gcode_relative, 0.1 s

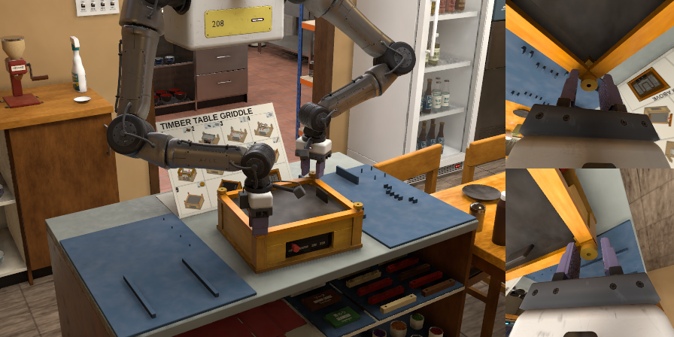R 403 -128 133, 0 0 -100, 93 -36 0, 36. L 191 191 134, 0 0 -100, -88 -47 0, 36. Base. Camera 1552 -826 846, -79 47 -38, 51 86 0

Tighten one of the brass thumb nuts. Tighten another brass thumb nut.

T1 G91 G1 X0.0 Y0.0 Z0.0 A0.0 B0.0 C11.7 S36.2
T2 G91 G1 X0.0 Y0.0 Z0.0 A0.0 B0.0 C10.7 S35.7
